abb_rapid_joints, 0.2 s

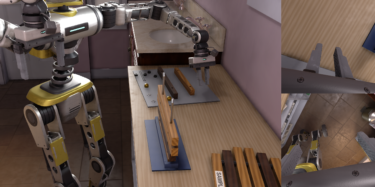R joints -7 124 29 110 -51 95 -147, 336 -322 437, 0 0 -100, 0 -100 0, 110. L joints 84 79 -98 93 -84 56 -22, 464 421 160, 29 -19 -94, -54 -84 0, 24. Torso joints 465. Base. Camera 1054 -799 778, -55 70 -46, 78 62 1
T_ROB_R: MoveAbsJ [-6.7,123.6,29.1,110.4,-51.4,95.1,-147.0], vmax, fine, tool0;
T_ROB_R: g_MoveTo 110.0;
T_ROB_L: MoveAbsJ [83.5,78.6,-97.9,92.7,-84.4,56.5,-21.5], vmax, fine, tool0;
T_ROB_L: g_MoveTo 24.0;
Set_torso [464.6];
Set_base [0.0,0.0,0.0];

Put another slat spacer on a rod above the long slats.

T_ROB_L: MoveAbsJ [80.1,89.1,-98.4,98.7,-82.2,50.3,-26.2], vmax, fine, tool0;
Set_base [-0.1,0.0,0.0];
